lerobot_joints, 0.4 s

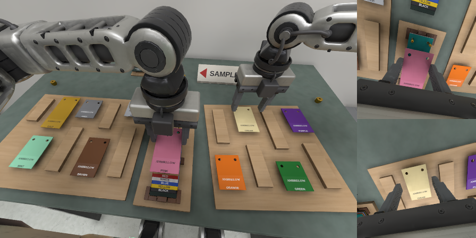R joints 104 40 -108 105 -82 79 -122, 434 -155 52, 0 0 -100, 8 -100 0, 66. L joints 85 25 -79 126 91 -100 101, 294 49 79, 0 0 -100, 0 -100 0, 57. Torso joints 358. Base. Head 6 52. Camera 115 8 374, 62 7 -78, 11 -99 0
{"right_j1.pos": 104.1, "right_j2.pos": 39.7, "right_j3.pos": -108.0, "right_j4.pos": 104.8, "right_j5.pos": -81.9, "right_j6.pos": 78.6, "right_j7.pos": -122.2, "right_grip.pos": 60, "left_j1.pos": 84.7, "left_j2.pos": 25.1, "left_j3.pos": -79.4, "left_j4.pos": 126.3, "left_j5.pos": 90.9, "left_j6.pos": -99.8, "left_j7.pos": 101.0, "left_grip.pos": 52, "t1.pos": 357.6, "forward.pos": 0.0, "left.pos": 0.0, "turn_left.pos": 0.0, "pan.pos": 6.2, "tilt.pos": 51.6}

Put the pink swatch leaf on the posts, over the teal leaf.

{"right_j1.pos": 104.1, "right_j2.pos": 39.7, "right_j3.pos": -108.0, "right_j4.pos": 104.9, "right_j5.pos": -81.9, "right_j6.pos": 78.6, "right_j7.pos": -122.2, "right_grip.pos": 60, "left_j1.pos": 84.3, "left_j2.pos": 26.1, "left_j3.pos": -79.2, "left_j4.pos": 122.7, "left_j5.pos": 90.4, "left_j6.pos": -99.4, "left_j7.pos": 95.8, "left_grip.pos": 48, "t1.pos": 357.6, "forward.pos": 0.0, "left.pos": 0.0, "turn_left.pos": 0.0, "pan.pos": 6.2, "tilt.pos": 51.6}
